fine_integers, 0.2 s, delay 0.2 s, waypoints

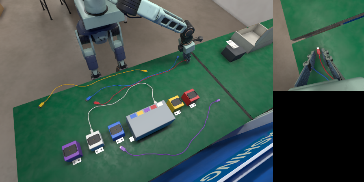R 474 477 26, 4 38 -92, 100 -10 1, 27. Base. Camera 941 -195 764, -44 26 -86, 44 90 5
47430,47694,2557,-21114,-19180,-4258,2741,0,0,0

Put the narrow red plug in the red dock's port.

47477,47636,2351,-21116,-19175,-4275,48,-20,49,1
